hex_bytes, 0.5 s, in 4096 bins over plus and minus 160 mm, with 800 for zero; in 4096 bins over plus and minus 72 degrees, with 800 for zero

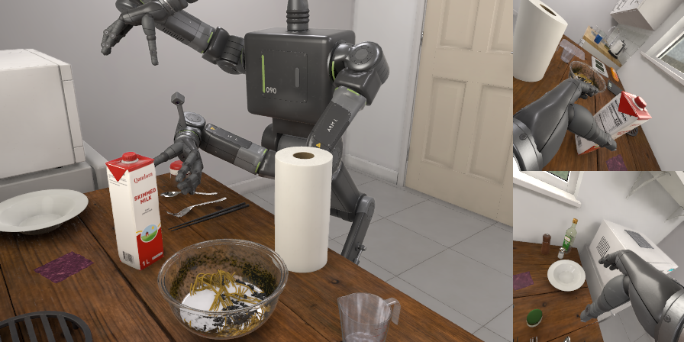R -301 128 1091, -22 95 -21, -97 -23 -1, 96, tips 15 -12 123, 21 106 124, 4 106 125, -13 107 122, -28 104 102. L -205 352 888, -58 26 -77, -80 0 60, 96, tips 15 12 123, 21 -106 124, 4 -106 125, -13 -107 122, -28 -104 102. Camera 527, 0 36 93, 100 1 0

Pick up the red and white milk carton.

8017FA7FE8008008000008008008008008008008008008008008008008008008007B98208C980F7FE7FE04F8007CD80D80083F80D80083F800800840800800826819
